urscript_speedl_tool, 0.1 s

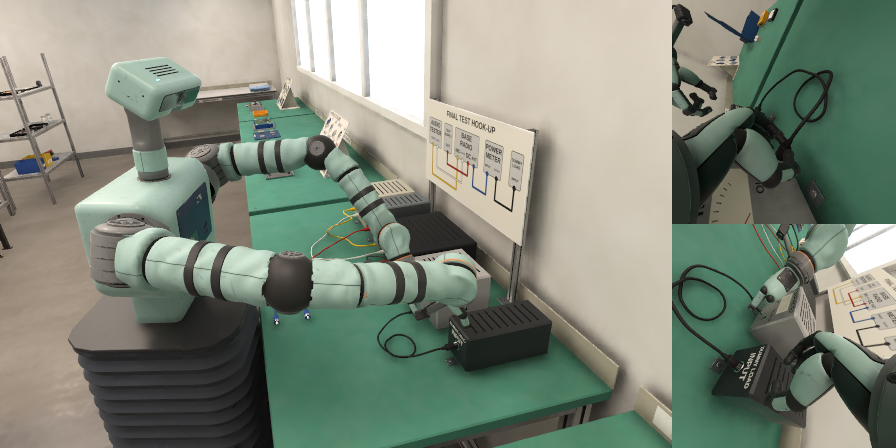R 228 576 744, 36 93 3, 4 -5 100, 16, tips 14 20 91, 14 59 92, 5 37 62. L 152 665 884, 24 97 5, -18 0 98, 3, tips 15 -27 90, 16 -49 91, 6 -37 53. Base. Camera 1553, -3 42 91, 100 7 0

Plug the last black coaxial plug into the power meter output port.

speedl(in_tool([0.000, 0.000, 0.000, 0.00, 0.00, 0.00]), a=5) # right
rq_move(207) # right
set_thumb([0.000, 0.000, 0.000]) # right
set_index([0.000, 0.000, 0.000]) # right
set_middle([0.000, 0.000, 0.000]) # right
speedl(in_tool([-0.008, 0.000, 0.000, 0.00, 0.00, 0.00]), a=5) # left
rq_move(255) # left
set_thumb([0.000, 0.000, 0.000]) # left
set_index([0.000, 0.000, 0.000]) # left
set_middle([0.000, 0.000, 0.000]) # left
set_base([0.000, 0.000, 0.00])
